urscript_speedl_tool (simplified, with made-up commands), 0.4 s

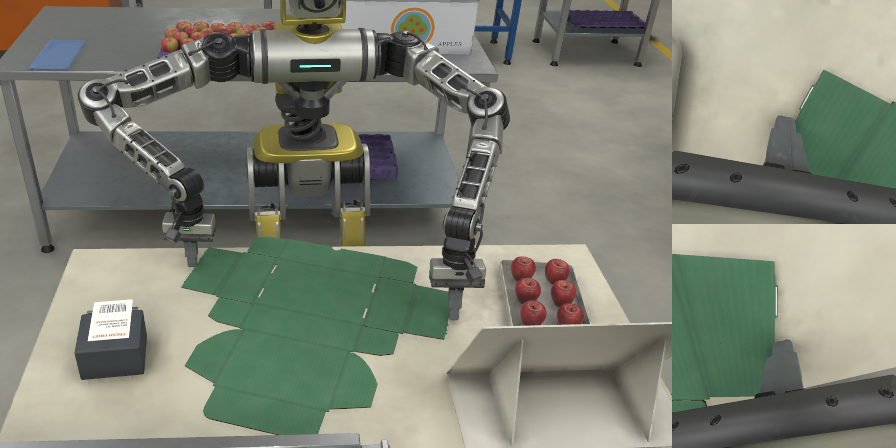R -304 1050 1357, -1 100 1, -100 -1 0, 0. L 286 1048 1190, 2 98 -21, -100 2 0, 0. Base. Camera 1062, 2 57 82, 100 -3 0

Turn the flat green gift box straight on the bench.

right: speedl(in_tool([0.200, 0.017, 0.000, 0.00, 0.01, -0.59]), a=5)
right: rq_move(254)
left: speedl(in_tool([-0.157, -0.039, -0.032, 0.12, 0.00, -0.61]), a=5)
left: rq_move(254)
set_base([0.000, 0.000, 0.000])
